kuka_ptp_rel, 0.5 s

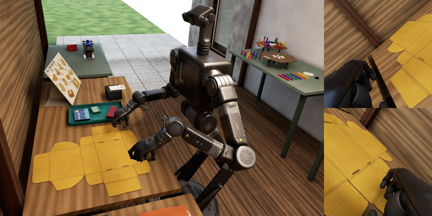R joints -13 27 -12 119 15 -47 10, 386 -206 828, 25 7 -97, 93 25 26, 31, tips 16 14 113, 16 77 108, 6 44 74, -10 40 66, -21 39 59. L joints -2 48 0 132 38 -71 23, 397 293 976, 16 -3 -99, -97 16 -17, 31, tips 15 -14 113, 16 -77 108, 6 -43 74, -10 -40 66, -21 -39 59. Torso joints 373. Base. Camera 656 1136 1728, -33 -81 -48, -94 35 5

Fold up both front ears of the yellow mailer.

R: PTP_REL {A1 -0.15, A2 -0.06, A3 -0.01, A4 0.07, A5 -0.13, A6 0.06, A7 0.02}
R: GRIP(29.8)
R: SET_thumb({thumb_x 0.1, thumb_y -0.8, thumb_z -1.1})
L: PTP_REL {A1 -5.85, A2 -11.38, A3 -12.29, A4 -3.45, A5 -18.78, A6 13.12, A7 -2.19}
L: GRIP(29.6)
L: SET_thumb({thumb_x 0.1, thumb_y 0.8, thumb_z -1.1})
